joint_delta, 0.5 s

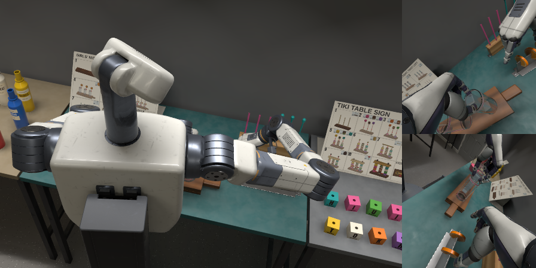R joints 14 67 -31 90 105 -64 -80, 435 -386 137, 0 0 -100, 21 98 0, 71, tips 15 -12 123, 15 106 124, 6 43 76, -10 40 66, -22 39 59. L joints 59 -3 -92 96 24 -90 85, 418 -171 188, -3 0 -100, -97 23 3, 11, tips 15 -28 125, 15 -63 126, 6 -45 63, -11 -42 56, -22 -42 51. Torso joints 872. Base. Camera -574 -132 1281, 70 -5 -71, 0 -100 7

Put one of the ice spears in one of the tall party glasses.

R500500500500500500500475t500519502i499487501m499500498r500500500l500500501 L500500500500500500500499t500501500i500499500m500500500r500500500l500500500 B500500500
